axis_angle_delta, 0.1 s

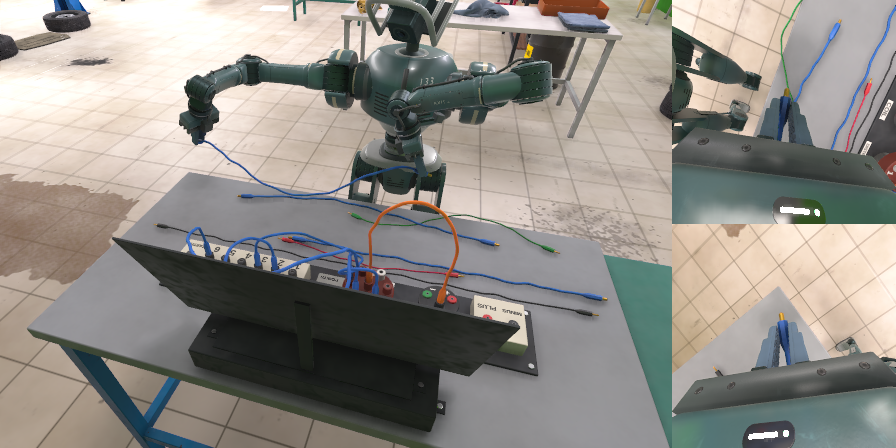R 307 -620 170, -19 -39 -90, -91 42 1, 14. L 294 94 172, -6 40 -92, 99 16 0, 14. Base. Camera 1279 110 779, -73 -20 -65, -27 96 1

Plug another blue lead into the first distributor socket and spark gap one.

right position: 1.7 1.5 3.4; rotation: 0.78 -0.36 -0.51 6.9; gripper: 0.0
left position: 1.4 -0.1 3.5; rotation: -0.73 -0.13 0.67 7.5; gripper: 0.0
base: 0.0 0.0 0.0
